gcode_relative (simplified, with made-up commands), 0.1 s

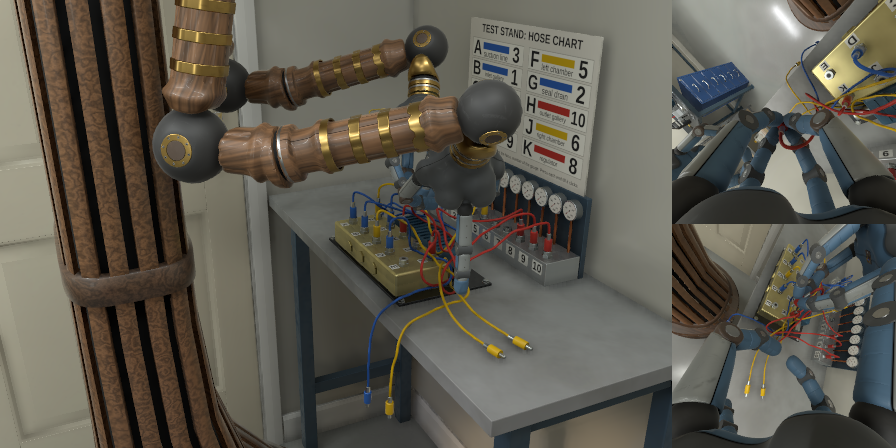R 370 -281 1075, 19 68 -71, 96 -27 0, 17, tips 0 -18 162, 143 0 160, 0 18 163, -146 0 157. L 392 -160 1055, -31 -47 -83, 0 87 -49, 8, tips 0 13 178, 14 -1 179, 0 -15 179, -13 0 179. Camera -202 -1204 1485, 35 86 -38, 92 -39 -3

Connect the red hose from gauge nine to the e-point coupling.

T1 G91 G1 X0.0 Y0.0 Z0.0 A0.0 B0.0 C0.0 S17.0
T2 G91 G1 X-1.2 Y1.4 Z-2.0 A1.5 B-1.9 C-3.3 S0.0
T2 M100 (thumb) 0.0 -2.0 -2.0
T2 M100 (index) -2.0 0.0 -3.0
T2 M100 (middle) 0.0 2.0 -3.0
T2 M100 (ring) 3.0 0.0 -3.0
